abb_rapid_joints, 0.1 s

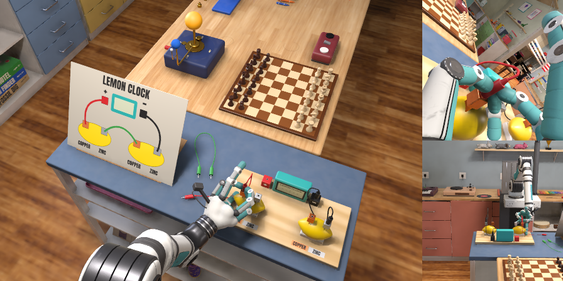R joints -8 41 116 29 -71 83, 745 -15 124, 95 -33 1, -33 -94 -6, 8, tips 0 -13 132, 90 -29 145, 8 9 133, -4 10 132, -89 -30 145. Torso joints 549. Base. Camera 239 -140 1008, 55 26 -79, 42 -91 0
MoveAbsJ [-8.3,40.7,116.4,29.2,-70.5,82.7], vmax, fine, tool0;
g_MoveTo 7.8;
Set_thumb [0.0,-12.7,132.0];
Set_index [89.7,-28.6,144.6];
Set_middle [8.4,9.3,133.3];
Set_ring [-3.8,9.8,132.4];
Set_little [-89.5,-29.6,145.0];
Set_torso [549.4];
Set_base [0.0,0.0,0.0];

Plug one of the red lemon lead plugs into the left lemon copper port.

MoveAbsJ [-8.0,41.7,116.3,29.1,-70.5,82.7], vmax, fine, tool0;
g_MoveTo 0.0;
Set_thumb [0.0,2.6,119.8];
Set_index [89.5,-28.6,144.7];
Set_middle [-2.0,-2.7,120.8];
Set_ring [1.5,-2.2,121.1];
Set_little [-89.0,-29.3,144.6];
Set_torso [548.5];
